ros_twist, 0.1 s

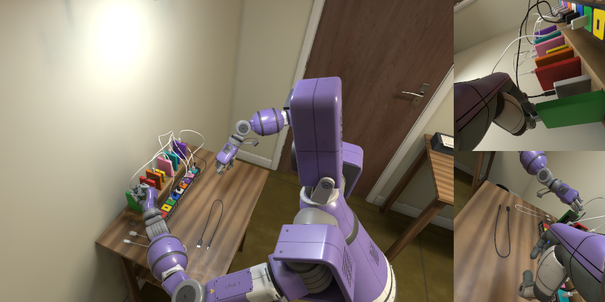R 460 -269 120, 2 3 -100, 34 94 4, 13, tips 18 27 106, 17 67 108, 6 44 74, -10 40 66. L 717 41 171, 98 -8 -17, 3 95 -32, 0, tips 11 -38 124, 24 -50 126, 6 -54 126, -10 -43 56. Base. Camera 175 589 1049, 24 -71 -66, -92 -38 8

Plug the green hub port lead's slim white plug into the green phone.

right_twist: {linear: {x: 0.000, y: 0.000, z: 0.000}, angular: {x: 0.00, y: 0.00, z: 0.00}}
right_gripper: {position: 0.013}
right_thumb: {thumb_x: 0.000, thumb_y: 0.000, thumb_z: 0.000}
right_index: {index_x: 0.000, index_y: 0.000, index_z: 0.000}
right_middle: {middle_x: 0.000, middle_y: 0.000, middle_z: 0.000}
right_ring: {ring_x: 0.000, ring_y: 0.000, ring_z: 0.000}
left_twist: {linear: {x: 0.000, y: 0.000, z: 0.040}, angular: {x: 0.00, y: 0.00, z: 0.00}}
left_gripper: {position: 0.000}
left_thumb: {thumb_x: -0.030, thumb_y: 0.220, thumb_z: 0.130}
left_index: {index_x: 0.040, index_y: -0.140, index_z: 0.050}
left_middle: {middle_x: 0.010, middle_y: -0.140, middle_z: 0.070}
left_ring: {ring_x: 0.000, ring_y: 0.000, ring_z: 0.030}
cmd_vel: {linear: {x: 0.000, y: 0.000}, angular: {z: 0.00}}
